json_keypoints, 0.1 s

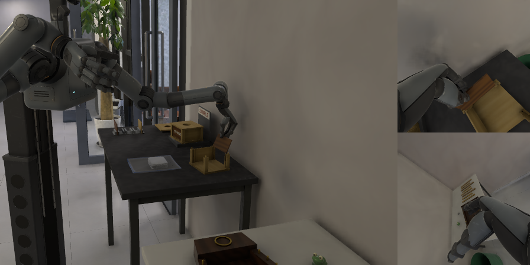R 409 -372 1351, 86 44 -27, 31 -86 -40, 96, tips 17 -13 122, 29 106 123, 6 107 125, -18 107 121. L 628 405 961, -32 -23 -92, -78 -49 40, 0, tips 17 -39 123, 24 -55 125, 6 -54 124, -13 -52 121. Base. Camera 818 -1359 1460, -17 95 -26, 98 18 2
{"right": {"points": [306.4, -424.7, 1382.6, 391.2, -322.2, 1373.8, 427.7, -422.1, 1327.3], "thumb": [16.8, -12.7, 121.9], "index": [29.1, 106.0, 123.5], "middle": [5.6, 107.0, 124.6], "ring": [-18.0, 106.8, 121.1]}, "left": {"points": [666.7, 432.8, 1070.7, 619.9, 399.9, 964.7, 635.5, 409.6, 956.7], "thumb": [16.5, -39.4, 123.4], "index": [24.2, -54.9, 125.2], "middle": [5.6, -54.2, 123.9], "ring": [-13.0, -52.3, 120.6]}, "base": [0.0, 0.0, 0.000]}

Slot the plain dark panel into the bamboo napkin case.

{"right": {"points": [306.2, -425.0, 1382.5, 391.0, -322.6, 1373.8, 427.5, -422.4, 1327.3]}, "left": {"points": [667.8, 431.1, 1068.6, 621.1, 398.1, 962.6, 636.6, 407.9, 954.6], "thumb": [21.6, -70.2, 107.7], "index": [22.2, -34.4, 115.6], "middle": [5.6, -46.4, 119.7], "ring": [-13.0, -48.3, 118.9]}}
